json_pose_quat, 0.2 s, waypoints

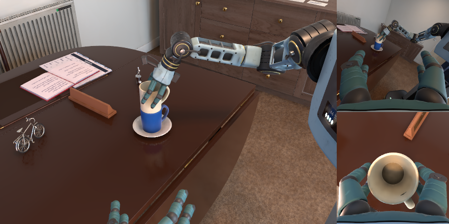R 441 -537 159, 47 -10 -88, -22 -98 0, 84, tips 18 -51 131, 19 50 131, -19 50 131, -19 -50 131. L 504 44 296, -31 -95 -7, -89 27 38, 112, tips 19 66 131, 19 -66 131, -19 -66 131, -19 66 131. Camera 530 383 764, -13 -79 -60, -99 16 0
{"right": {"position": [0.441, -0.537, 0.159], "rotation": [0.026, 0.963, -0.108, 0.245], "gripper": 0.084, "thumb": [0.018, -0.051, 0.131], "index": [0.019, 0.050, 0.131], "middle": [-0.019, 0.050, 0.131], "ring": [-0.019, -0.050, 0.131]}, "left": {"position": [0.504, 0.044, 0.296], "rotation": [0.620, 0.535, -0.499, 0.284], "gripper": 0.112, "thumb": [0.019, 0.066, 0.131], "index": [0.019, -0.066, 0.131], "middle": [-0.019, -0.066, 0.131], "ring": [-0.019, 0.066, 0.131]}}

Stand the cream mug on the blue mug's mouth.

{"right": {"position": [0.441, -0.536, 0.181], "gripper": 0.112, "thumb": [0.018, -0.065, 0.132], "index": [0.019, 0.066, 0.131], "middle": [-0.019, 0.066, 0.131], "ring": [-0.019, -0.066, 0.131]}}
